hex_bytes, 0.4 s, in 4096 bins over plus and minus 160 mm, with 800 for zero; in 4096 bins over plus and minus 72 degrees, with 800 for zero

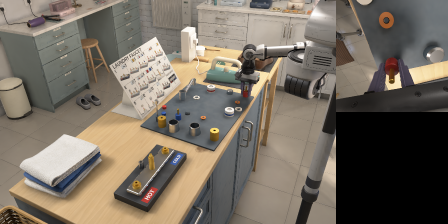R 366 804 1411, 0 100 0, -84 0 55, 26. Base. Camera 838, -3 54 84, 100 5 0

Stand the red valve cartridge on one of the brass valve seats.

BE88545F07FC7FF8E8FFF800800800
